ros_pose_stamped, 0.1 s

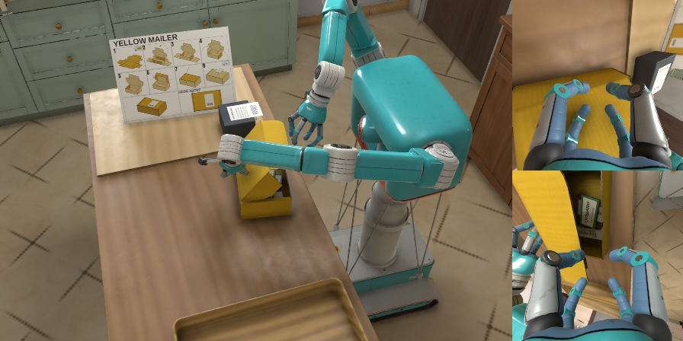R 401 70 217, 40 16 -90, -58 81 -11, 51, tips 0 -33 122, 31 0 122, 0 32 122, -32 0 122. L 603 41 128, -11 -51 -85, 63 -70 34, 36, tips 0 25 123, 25 0 123, 0 -25 123, -25 0 123. Base. Camera 792 1161 1329, -15 -66 -73, -97 24 -2
right_pose: {position: {x: 0.4008, y: 0.0698, z: 0.2174}, orientation: {x: -0.308, y: 0.926, z: 0.014, w: 0.218}}
right_gripper: {position: 0.0509}
right_thumb: {thumb_x: 0.0000, thumb_y: -0.0325, thumb_z: 0.1224}
right_index: {index_x: 0.0313, index_y: 0.0000, index_z: 0.1221}
right_middle: {middle_x: 0.0000, middle_y: 0.0318, middle_z: 0.1223}
right_ring: {ring_x: -0.0321, ring_y: 0.0000, ring_z: 0.1224}
left_pose: {position: {x: 0.6034, y: 0.0407, z: 0.1283}, orientation: {x: 0.911, y: 0.309, z: -0.138, w: 0.236}}
left_gripper: {position: 0.0364}
left_thumb: {thumb_x: 0.0000, thumb_y: 0.0250, thumb_z: 0.1229}
left_index: {index_x: 0.0247, index_y: 0.0000, index_z: 0.1233}
left_middle: {middle_x: 0.0000, middle_y: -0.0248, middle_z: 0.1229}
left_ring: {ring_x: -0.0250, ring_y: 0.0000, ring_z: 0.1228}
base: {forward: 0.0000, left: 0.0000, turn_left: 0.000}

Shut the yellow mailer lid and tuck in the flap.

right_pose: {position: {x: 0.3921, y: 0.0825, z: 0.1820}, orientation: {x: -0.300, y: 0.902, z: -0.039, w: 0.307}}
right_gripper: {position: 0.0559}
right_thumb: {thumb_x: 0.0000, thumb_y: -0.0345, thumb_z: 0.1233}
right_index: {index_x: 0.0345, index_y: 0.0000, index_z: 0.1231}
right_middle: {middle_x: 0.0000, middle_y: 0.0350, middle_z: 0.1233}
right_ring: {ring_x: -0.0343, ring_y: 0.0000, ring_z: 0.1233}
left_pose: {position: {x: 0.6039, y: 0.0407, z: 0.1282}, orientation: {x: 0.911, y: 0.310, z: -0.138, w: 0.236}}
left_gripper: {position: 0.0363}
left_thumb: {thumb_x: 0.0000, thumb_y: 0.0257, thumb_z: 0.1231}
left_index: {index_x: 0.0252, index_y: 0.0000, index_z: 0.1229}
left_middle: {middle_x: 0.0000, middle_y: -0.0247, middle_z: 0.1229}
left_ring: {ring_x: -0.0251, ring_y: 0.0000, ring_z: 0.1228}
